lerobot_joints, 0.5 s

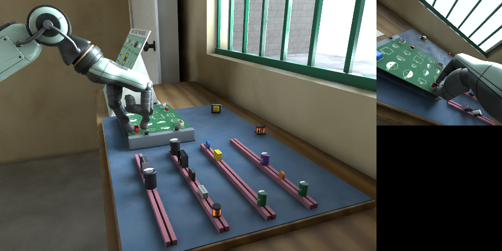R joints -12 -3 122 -6 -77 10, 549 99 68, 9 2 -100, 100 3 9, 4, tips 19 39 149, 21 71 151, 8 53 78, -13 51 70. Torso joints 696. Base. Camera 551 -527 291, 18 92 -35, 98 -19 -2
{"j1.pos": -12.1, "j2.pos": -2.9, "j3.pos": 122.0, "j4.pos": -6.0, "j5.pos": -77.1, "j6.pos": 9.6, "grip.pos": 3, "thumb_x.pos": 19.5, "thumb_y.pos": 39.1, "thumb_z.pos": 149.1, "index_x.pos": 21.2, "index_y.pos": 71.1, "index_z.pos": 150.6, "middle_x.pos": 8.1, "middle_y.pos": 53.2, "middle_z.pos": 78.5, "ring_x.pos": -13.5, "ring_y.pos": 50.7, "ring_z.pos": 69.5, "t1.pos": 696.2, "forward.pos": 0.0, "left.pos": 0.0, "turn_left.pos": 0.0}

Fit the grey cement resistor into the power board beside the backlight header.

{"j1.pos": -12.1, "j2.pos": -2.9, "j3.pos": 122.0, "j4.pos": -6.0, "j5.pos": -77.1, "j6.pos": 9.6, "grip.pos": 5, "thumb_x.pos": 19.4, "thumb_y.pos": 38.2, "thumb_z.pos": 148.2, "index_x.pos": 20.9, "index_y.pos": 74.2, "index_z.pos": 150.3, "middle_x.pos": 8.2, "middle_y.pos": 52.0, "middle_z.pos": 88.6, "ring_x.pos": -13.4, "ring_y.pos": 48.3, "ring_z.pos": 79.4, "t1.pos": 696.2, "forward.pos": 0.0, "left.pos": 0.0, "turn_left.pos": 0.0}
